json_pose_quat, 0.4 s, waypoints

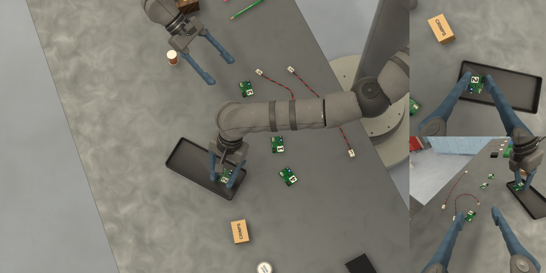R 606 -110 115, -22 79 -57, 96 29 3, 70. L 770 137 25, 33 18 -93, 49 -87 0, 32. Camera 978 609 1686, -13 -34 -93, -83 56 -9
{"right": {"position": [0.606, -0.110, 0.115], "rotation": [0.364, -0.522, -0.717, -0.286], "gripper": 0.070}, "left": {"position": [0.770, 0.137, 0.025], "rotation": [0.048, -0.950, -0.246, -0.185], "gripper": 0.032}}

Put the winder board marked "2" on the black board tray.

{"right": {"rotation": [0.364, -0.521, -0.717, -0.286]}, "left": {"position": [0.769, 0.137, 0.031], "gripper": 0.045}}
